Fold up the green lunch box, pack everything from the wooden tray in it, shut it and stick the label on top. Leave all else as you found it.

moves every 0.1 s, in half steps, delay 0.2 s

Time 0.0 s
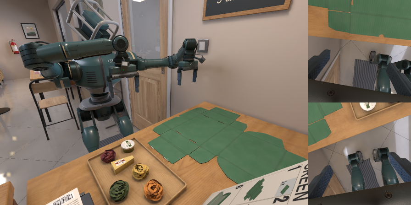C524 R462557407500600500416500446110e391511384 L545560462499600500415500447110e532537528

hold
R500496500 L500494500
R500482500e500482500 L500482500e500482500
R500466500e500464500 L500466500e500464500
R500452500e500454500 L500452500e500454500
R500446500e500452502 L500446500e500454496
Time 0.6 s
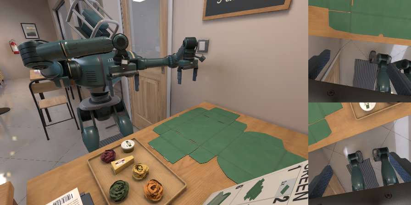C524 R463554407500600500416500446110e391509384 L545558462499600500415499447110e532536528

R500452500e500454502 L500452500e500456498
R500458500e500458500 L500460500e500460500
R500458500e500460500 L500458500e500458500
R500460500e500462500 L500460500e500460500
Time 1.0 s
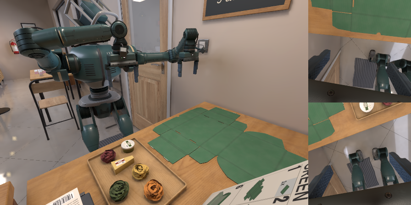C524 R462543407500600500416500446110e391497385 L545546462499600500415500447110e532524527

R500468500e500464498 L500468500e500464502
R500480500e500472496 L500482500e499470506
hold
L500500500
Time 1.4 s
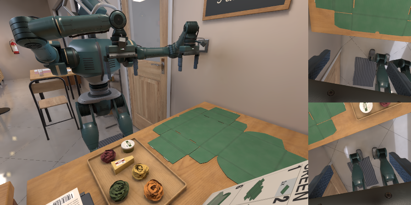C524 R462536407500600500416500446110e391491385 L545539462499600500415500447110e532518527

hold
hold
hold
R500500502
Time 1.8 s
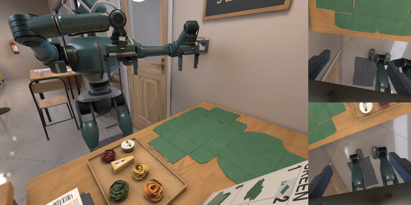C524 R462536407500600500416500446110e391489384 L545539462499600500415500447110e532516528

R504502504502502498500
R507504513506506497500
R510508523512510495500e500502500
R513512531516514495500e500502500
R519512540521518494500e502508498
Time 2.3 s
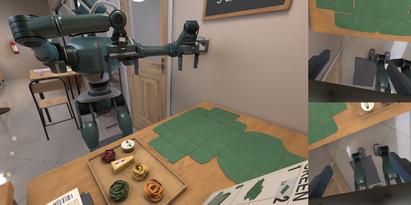C524 R463536409502600503414503449110e391490384 L545539462499600500415500447110e532516528

R522514550527524492500e502512496
R525512558531530493500e502508498
R529510567537534493500e500512496
R532504575543540496500e502514496
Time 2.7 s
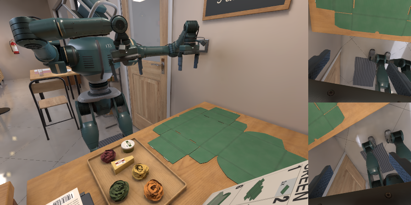C524 R467539418508598519408515464110e391491384 L545539462499600500415500447110e532516528

R534500577550546500500e502516496
R535494579556550503500e501518494
R539486580562556507500e502520494
R542476578567560516500e501520494
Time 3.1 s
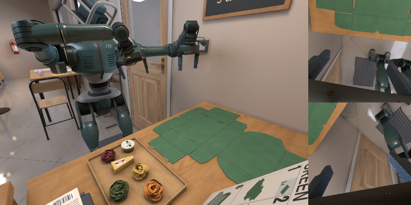C524 R475540436522584549402521507110e392495383 L545539462499600500415500447110e532516528

R544470570572564522500e506522497
R549466558576566528500e501524494
R553464543581568535500e502528494
R556464529587570539500e501526494
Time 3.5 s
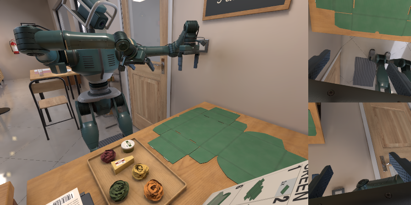C524 R484534451539557572417489554110e393499382 L545539462499600500415500447110e532516528

R559470511590572546500
R561480491594572552500
R560492473598572554500
R556502459600572557500
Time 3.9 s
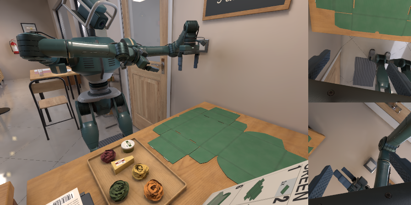C524 R497528454565527571465427559110e394504381 L545539462499600500415500447110e532516528

R550506450604570557500
R545512446606568555500
R535526443606566553500e506530501
R523544442604568551500e508526503
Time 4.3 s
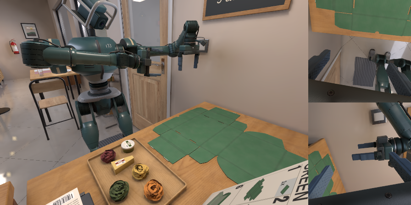C524 R507528446586514549515401503110e395509381 L545539462499600500415500447110e532516528

R509562443602568551500e508530503
R494576447598568550500e508528503
R480584454590568548500e506526502
R465592463582568547500e508524505
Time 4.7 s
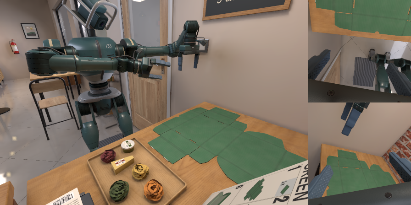C524 R510541432595529513527448419110e397517382 L545539462499600500415500447110e532516528

R452592470574568546500e509522507
R442592479567568544500e506522504
R433588488559566543500e507524507
R428578496549564540500e506518504
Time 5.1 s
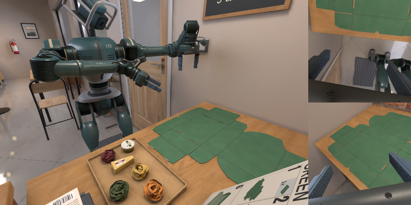C524 R502558426583555493492499400110e398521382 L545539462499600500415500447110e532516528

R424568500541560540500e507516507
R423558504533554537500e504518504
R425548506527550534500e504516504
R431540508520544530500e507512507
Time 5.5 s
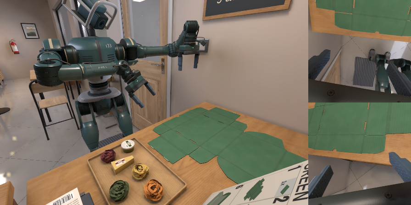C524 R486574425557580483446522419110e399525383 L545539462499600500415500447110e532516528

R437532509514540527500e506510504
R443524507512534525500
R451518506508528521500
R461512505505522516500
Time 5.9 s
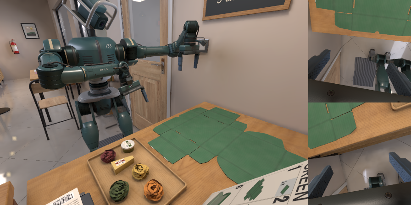C524 R472582427533592481419517444110e399529384 L545539462499600500415500447110e532516528

R470508503503516512500
R482504502501510508500
R492502501502504504500
R498502502
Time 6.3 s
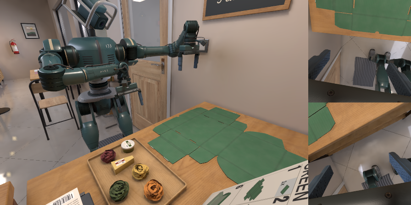C524 R464585427520596480410510457110e400531385 L545539462499600500415500447110e532516528

hold
R500500500
hold
L499508494500500500470
L496524478498502500500
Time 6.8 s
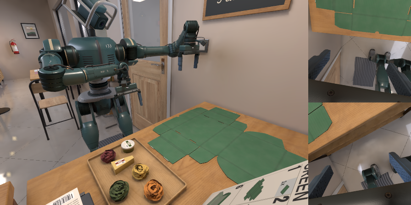C524 R463585428518596480410509458110e400531385 L545539462499600500415500447110e532516528

L494544457496504498500
L491564437496504498500
L488576427494504496500
L487582421494506496500
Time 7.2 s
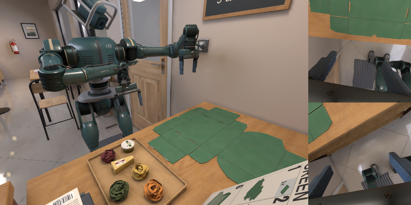C524 R463585428518596480410509458110e400531385 L544546456500600499414499449082e533518526

L487582421494506496500
L489582421494506498500e501526446
L489582421492506497500e498524448
L487582419492506495500
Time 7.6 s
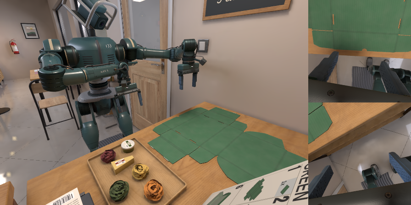C524 R463585428518596480410509458110e400531385 L541565437502600495412500453080e534525513

L487582421492506495500
L487582421494506496500
L490572429494504496500
L493556443494504498500
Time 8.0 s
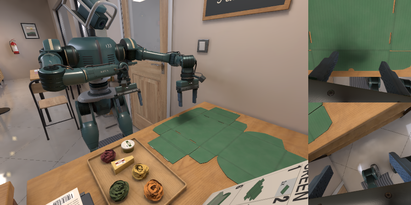C524 R463585428518596480410509458110e400531385 L539583420505599490410500456080e532532500

L495536463
L497516484
hold
hold
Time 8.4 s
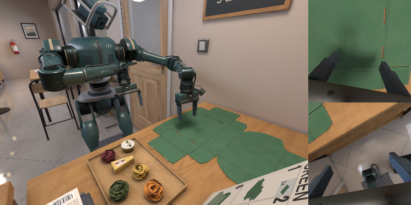C524 R463585428518596480410509458110e400531385 L537592411505599488409500458080e530536492

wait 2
B503500503
B514501513
B529502527
L504504498500500500500 B543504540
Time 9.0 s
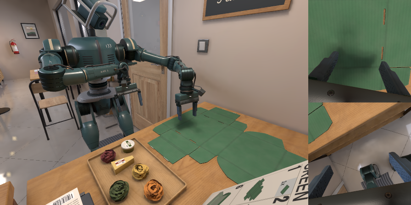C524 R463585428519596480410509458110e400531385 L538592412505599488409500458080e530536493

B552505548
B556505552
B554505550
B546504543
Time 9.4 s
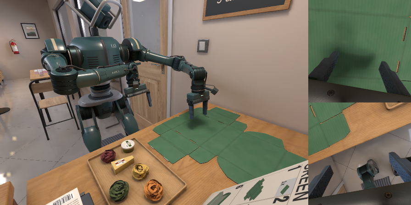C524 R480585422521596482415509449110e421531372 L555592414507599488414500448080e539536494

B533503531
B517501517
hold
hold
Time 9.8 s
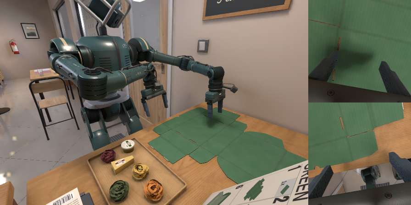C524 R501585416522596485422509438110e449531360 L577592418508599489422500438080e550536496

hold
hold
hold
hold
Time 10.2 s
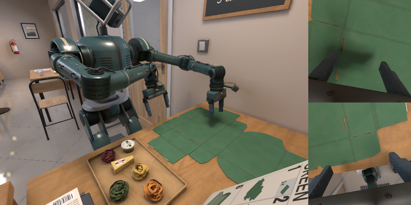C524 R501585417523596485422509437110e450531360 L577592419508599489422500437080e550536496

hold
L500500498
L499496492500504498500e497512494
L495492484498506496500e495520488
L494492481498506496500e491530483
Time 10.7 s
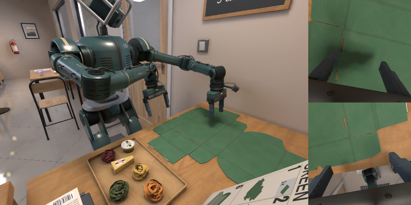C524 R502585416523596485422509437110e450531360 L578592419509599489422500437080e550536496

L496492480498506496500e488538479
L497492484498506498500e482548478
L499494490e478552478
L500500498500500500500e476552480
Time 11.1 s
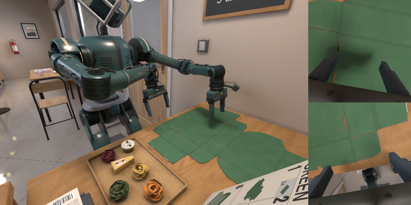C524 R502585416523596485422509437110e450531360 L577590415511599487419502441080e549542493

L503506506502496500500e473550482
L503510514502494502500e473548486
L502512520502494504500e477540492
L502512520502494504500e480530494
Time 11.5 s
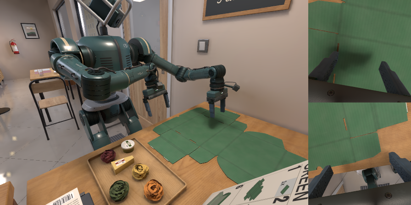C524 R502585416523596485422509437110e450531360 L577590415510599488420501440080e542555488

L503508514502494502500e486520495
L499504506
L500502502
hold
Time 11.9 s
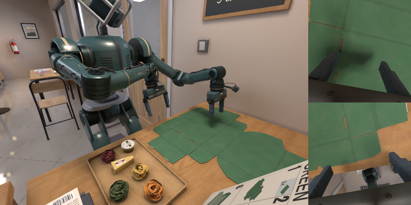C524 R502585416523596485422509437110e450531360 L578592419509599489422500437080e539560487

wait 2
R514510495500500500460 L500512500
R531520491498500498460 L500526500
R547532488498500498460 L500542500502500502500
R557540485498500496460 L498550500
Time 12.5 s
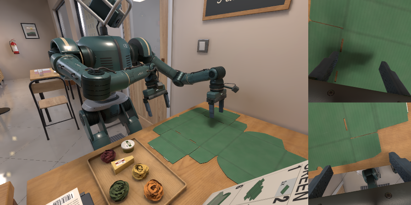C524 R504586416523596485422509438103e451532360 L578593419509599489422500437080e539561487

R562544481498500496460 L498546500
R564542481498500496460 L500534500
R564542481498500496460 L500518500
R562542481497500494460e518512528
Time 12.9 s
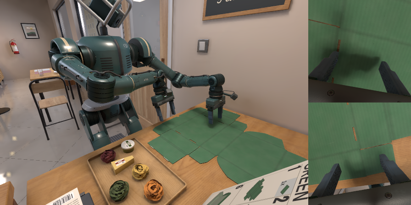C524 R514593413525596484423510437072e453535364 L578602419508599490422500437080e537563487

R552534484498500496460
R539524487498500496460
R521514494498500498465
hold
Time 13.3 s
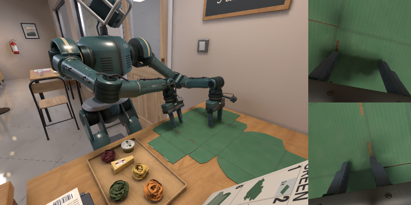C524 R528602409527595483423511437031e457538370 L578604419508599490422500437080e536564488

hold
hold
R500512500 L500512500
R500524500 L500524500
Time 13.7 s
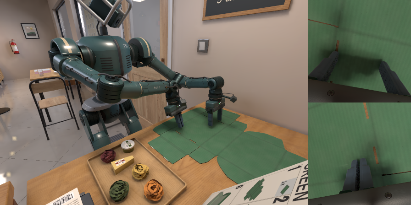C524 R529604409528594482423511437000e457538371 L578604419508599490422500437080e536564488

R500528500 L500530500
R500526502 L498526504
R491524513 L489526515502500502500
R479524530 L477528532506500504500
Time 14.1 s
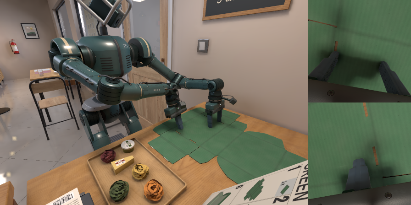C524 R529607409528594482423511437000e457540372 L578607419508599489422500437080e536564488

R466524549e501512508 L466528549509500507500
R459524559e501514510 L459528559511500507500
R459524561e503516514 L457528561511500507500
R459524561e503518516 L457528561511500509500
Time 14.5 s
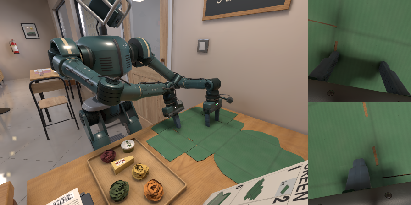C524 R526607413530594481423511437000e457541372 L574607423508599490422499437080e535566493

R461526555e503518516 L461528555511500509500
R468526543 L468528545509500507500
R480526528 L477528530
hold
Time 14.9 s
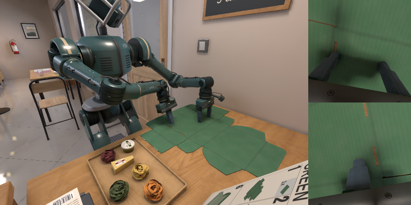C524 R519607424530593480423512438000e458542375 L567607434504600494422500437080e533567502

L493528509
hold
R495522508
R493506507
R491486511
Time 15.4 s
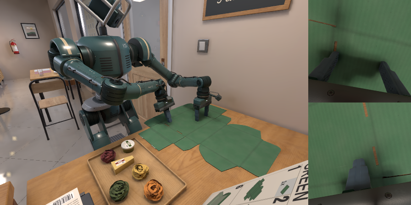C524 R517607427530593480423512437000e459543376 L565607437503600495422500437080e533568505

R481474531
R472468550
R456480573500500500500e517498532
R447494586e522506550
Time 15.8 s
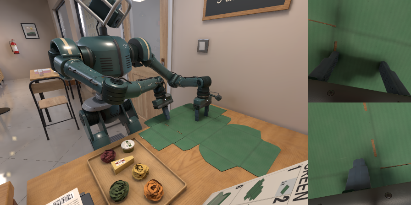C524 R512602433528594482423511437000e460542378 L565607437503600496422500437080e533568505

R444502590498502500500e521514560
R447506586498502500500e519518566
R463524559498500500500
R486548527
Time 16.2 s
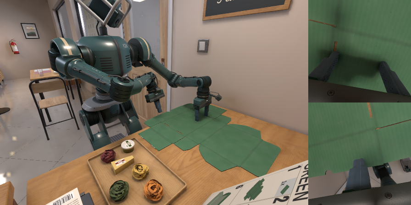C524 R502601449529594481422511438000e463543386 L565607437503600496422500437080e533568505

R506566497500500500500
R518566481e478544496
R520540476e479534490
R518508479
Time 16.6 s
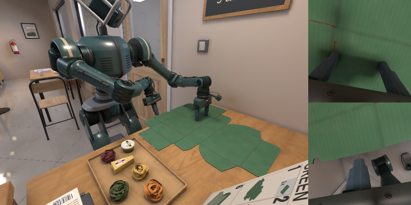C524 R500611453530593480423511438000e463548392 L565607437503600496422500437080e533568505

R513474485
R513452485
R518440481496500498500
R522438480496500496500
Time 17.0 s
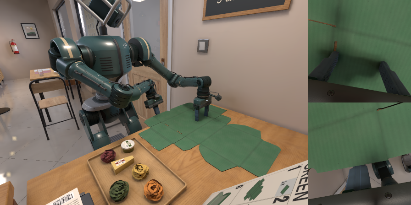C524 R502611450529594481423511437000e461552390 L565607437503600495422500437080e533568505

R526442474499502490500
R533448469499502486500e503468470
R539456463501502484500e501470468
R544466460503502484500e493476463
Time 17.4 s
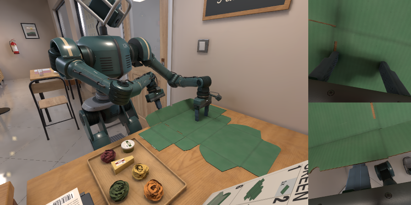C524 R507598445535591480423515438000e462545385 L565607437503600496422500437080e533568505

R546480454505502484500
R548488450505502486500
R547498448507500489500
R545506448507500491500
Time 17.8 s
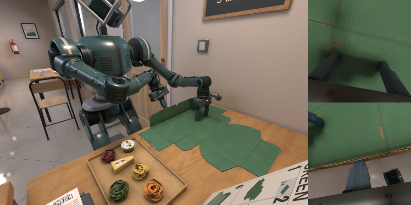C524 R515593436544588483425526439000e460542377 L565607437503600495422500437080e533568505

R538520451505500492500
R536526455e486502479
R529532464e493502489
R525532470
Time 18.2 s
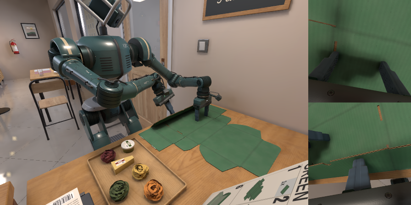C524 R522596429548587488427532440000e456543372 L565607437503600495422500437080e533568505

R520542476
R520548476
R516544479
hold
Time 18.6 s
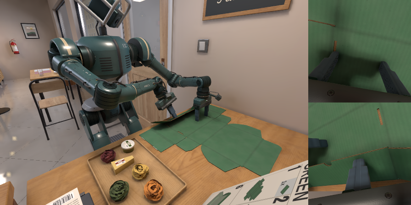C524 R524599426549586487427533440000e455544371 L565607437504600495423500436080e533568505

hold
hold
R509514491
R500490498
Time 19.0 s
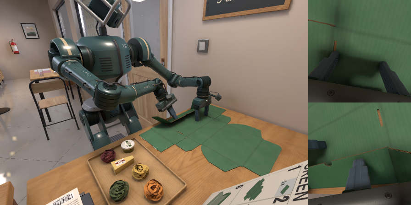C524 R525601425550586487427533440000e455545371 L565607437504600495423500436080e533568505

R487466517
R473454536500502502500e515478509
R459468555495502508500e526482528
R448488566489500513500e530494547
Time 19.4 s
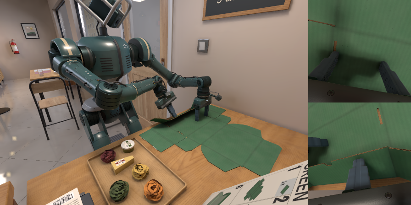C524 R523596427548587486426532440000e455544371 L565607437503600496423500436080e533568505

R441510561487500517500e526506550
R434526545488500519500e517512542
R429540514492498523500e499520512
R429546486496498524500e483522485
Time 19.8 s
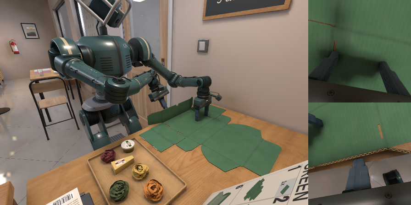C524 R509596440538590479423518439000e461543381 L565607437503600496423500436080e533568505

R440540477500498520500e480518476
R457528482501500514500
R481514492499500508500
R494506498500500504500
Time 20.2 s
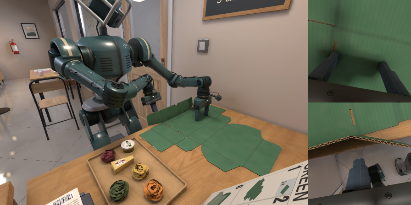C524 R497603437527594478423508437000e459547378 L565607437503600496423500436080e533568505

hold
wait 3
R504502500
hold
R504502500
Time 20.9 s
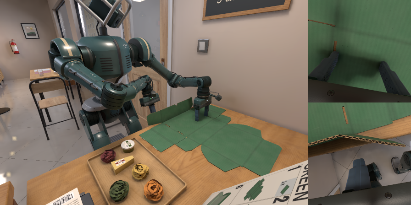C524 R495604437525594478422506437000e457547377 L565607437503600496423500436080e533568505

hold
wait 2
R518492505500500496500
R535478511499498488500
R555464517500498480500
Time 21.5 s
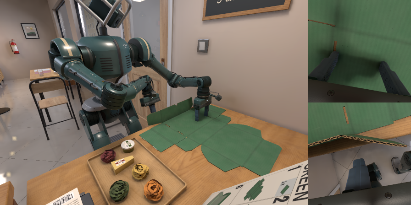C524 R496604437525594478422506437000e458547378 L565607437503600496423500436080e533568505

R567454514502498476500
R565460495506498480500
R552472474507498485500
R544486460509500487500e483486460
